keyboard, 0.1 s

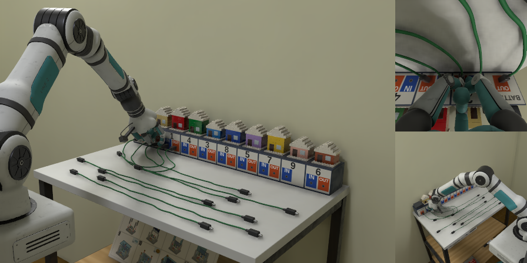R -144 474 1557, 33 84 43, -4 -44 90, 21, tips 0 13 125, -13 9 109, 9 15 146, 15 -19 82, -18 -6 146. Base. Camera 504, 0 27 96, 100 -2 0

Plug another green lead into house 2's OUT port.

> a3 f2 s3 z8
